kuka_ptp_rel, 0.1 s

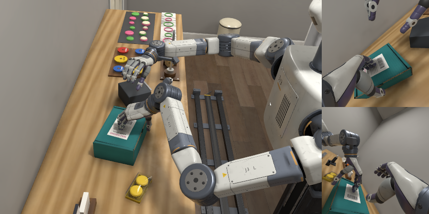R joints 42 62 -46 85 -20 51 88, 584 -250 202, 32 72 -61, 25 56 79, 70, tips 15 4 124, 21 89 125, 4 89 125, -13 89 122, -27 89 109. L joints 60 3 -70 87 26 -82 63, 568 -129 97, 2 -9 -100, -98 20 -4, 79, tips 15 0 124, 21 -94 125, 4 -94 125, -13 -94 122, -28 -95 107. Torso joints 777. Camera 510 755 893, -3 -78 -62, -100 -2 7

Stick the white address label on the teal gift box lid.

R: PTP_REL {A1 -0.08, A2 0.19, A3 0.13, A4 -0.04, A5 0.17, A6 0.22, A7 -0.04}
R: GRIP(70.1)
L: PTP_REL {A1 0.03, A2 -0.23, A3 -0.06, A4 -0.18, A5 -0.08, A6 -0.05, A7 0.04}
L: GRIP(79.4)
